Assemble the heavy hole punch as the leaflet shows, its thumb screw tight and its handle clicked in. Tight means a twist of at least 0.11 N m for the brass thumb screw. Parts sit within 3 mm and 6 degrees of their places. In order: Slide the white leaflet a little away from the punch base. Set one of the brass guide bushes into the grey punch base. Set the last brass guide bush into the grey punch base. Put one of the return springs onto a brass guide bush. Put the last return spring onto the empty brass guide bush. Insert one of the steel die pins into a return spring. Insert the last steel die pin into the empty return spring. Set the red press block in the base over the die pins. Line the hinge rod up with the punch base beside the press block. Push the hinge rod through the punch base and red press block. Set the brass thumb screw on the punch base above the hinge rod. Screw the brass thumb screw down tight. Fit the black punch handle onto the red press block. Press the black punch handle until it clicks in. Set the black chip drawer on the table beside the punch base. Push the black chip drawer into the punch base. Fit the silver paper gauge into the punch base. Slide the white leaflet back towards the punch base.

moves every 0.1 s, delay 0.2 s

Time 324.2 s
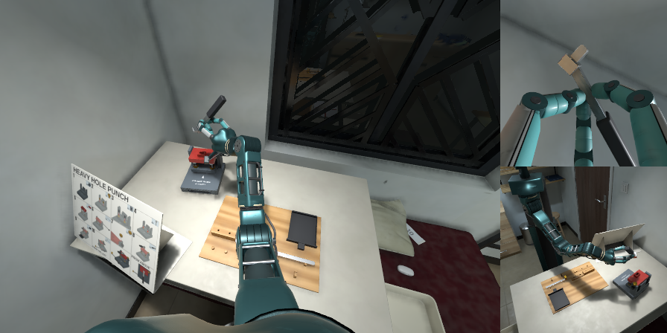C546 R458605409435484574508401486005t500494649i516509652m494504650e502624303 E534546

R491487501514493489500
R492486500514493489500
R493486499515493489500
R493485499515494489500
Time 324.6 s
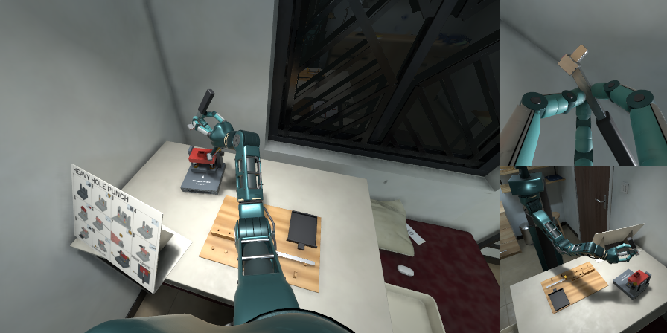C546 R454600409424482563494406466005t500494649i516509652m494504650e501621306 E534546

R494484498515494489500
R494482497515494490500
R496480497515494491500
R496480497515494490500
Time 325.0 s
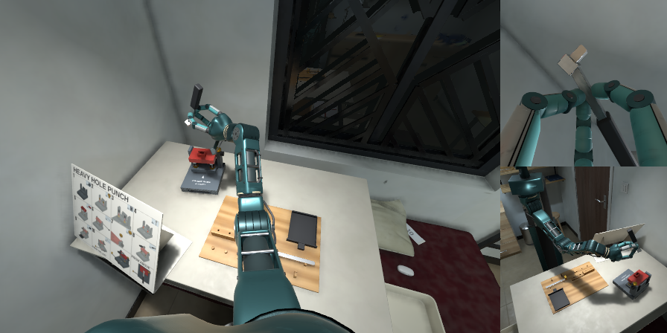C546 R451593408416482551484418445005t500494649i516509652m494504650e501617309 E534546

R497481498514495491500
R498484498511496494500
R499490498508498496500
hold
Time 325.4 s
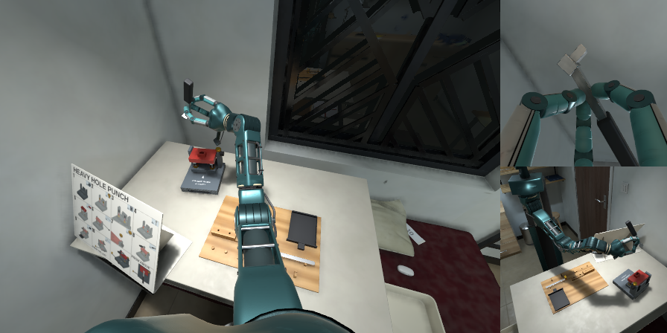C546 R449586406410484541480433429005t500494649i516509652m494504650e501613312 E534546

R499499499
hold
hold
R501501500
